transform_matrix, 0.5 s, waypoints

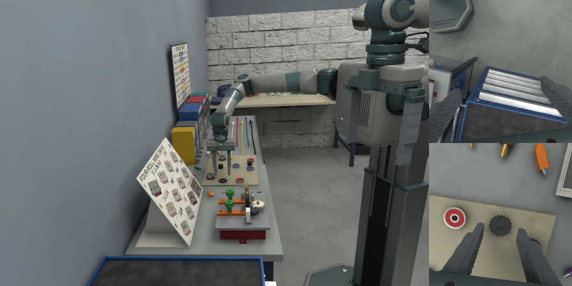R 570 -340 57, 0 0 -100, 93 -37 0, 53. L 510 491 449, 0 0 -100, 0 100 0, 128. Base. Camera 994 969 684, -27 -91 -33, -95 30 -5
right matrix: 0.374 0.927 -0.003 0.570 0.927 -0.374 0.000 -0.340 -0.001 -0.003 -1.000 0.057; gripper: 0.053
left matrix: -1.000 0.000 -0.001 0.510 0.000 1.000 -0.001 0.491 0.001 -0.001 -1.000 0.449; gripper: 0.128
base: 0.000 0.000 0.000

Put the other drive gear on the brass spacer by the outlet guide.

right matrix: 0.374 0.927 0.000 0.569 0.927 -0.374 0.002 -0.340 0.001 -0.001 -1.000 0.022
left matrix: -1.000 -0.001 -0.001 0.510 -0.001 1.000 -0.001 0.491 0.001 -0.001 -1.000 0.449
